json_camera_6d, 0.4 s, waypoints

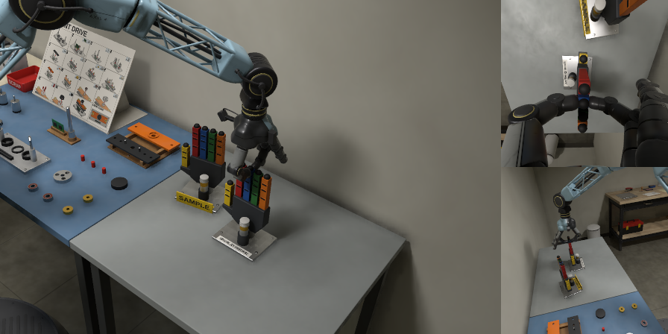R 0 14 1374, -5 79 61, 60 -46 65, 11, tips 0 -20 157, 30 98 175, 0 15 159, -30 105 172. Base. Camera 1022, 7 -81 -58
{"arm": {"position": [0.000, 0.014, 1.374], "rotation": [-0.795, -0.400, 0.456, 0.605, -0.465, 0.647], "gripper": 0.011, "thumb": [0.000, -0.020, 0.157], "index": [0.030, 0.098, 0.175], "middle": [0.000, 0.015, 0.159], "ring": [-0.030, 0.105, 0.172]}, "base": [0.000, 0.000, 0.000]}

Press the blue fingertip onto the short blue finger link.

{"arm": {"position": [0.000, 0.012, 1.373], "rotation": [-0.795, -0.399, 0.457, 0.605, -0.465, 0.646], "gripper": 0.012, "thumb": [0.000, -0.020, 0.156], "index": [0.030, 0.098, 0.175], "middle": [0.000, 0.014, 0.159], "ring": [-0.030, 0.106, 0.171]}, "base": [0.000, 0.000, 0.000]}
